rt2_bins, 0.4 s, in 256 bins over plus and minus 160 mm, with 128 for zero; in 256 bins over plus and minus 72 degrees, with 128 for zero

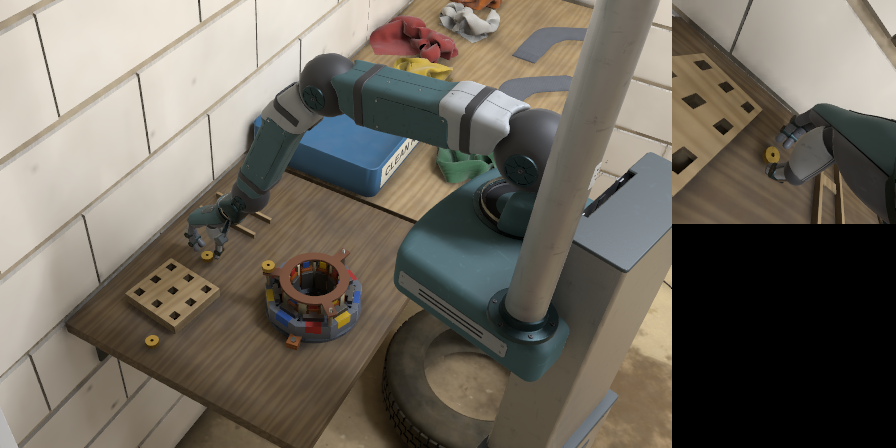R 670 127 31, 0 0 -100, 98 18 0, 34, tips 15 23 124, 24 71 125, 7 72 125. Base. Camera -300 812 1214, 48 -55 -68, -72 -70 5

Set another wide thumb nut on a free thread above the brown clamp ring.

0 128 128 117 128 128 128 165 128 128 128 128 128 128 128 128 128 128 128 128
